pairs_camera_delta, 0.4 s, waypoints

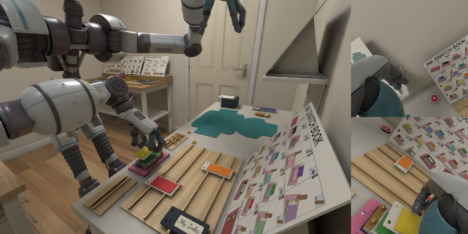R -107 128 637, 0 94 35, 89 16 -43, 27, tips 24 25 134, 25 91 135, 9 55 84. L 166 -338 639, 2 93 36, -84 -18 51, 119, tips 22 14 152, 30 -130 154, 6 -130 154. Base. Camera 412, -2 -93 -36

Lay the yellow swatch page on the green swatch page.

R: position x=-2 y=+2 z=+10 rotation rx=-1.0 ry=+3.9 rz=+2.1 grip=-15 thumb thumb_x=+0 thumb_y=+4 thumb_z=-1 index index_x=+0 index_y=-5 index_z=-1 middle middle_x=+0 middle_y=+0 middle_z=+0 | L: position x=+0 y=+0 z=+0 rotation rx=-0.1 ry=+0.0 rz=+0.0 | base forward=+0 left=+0 turn_left=+0.0
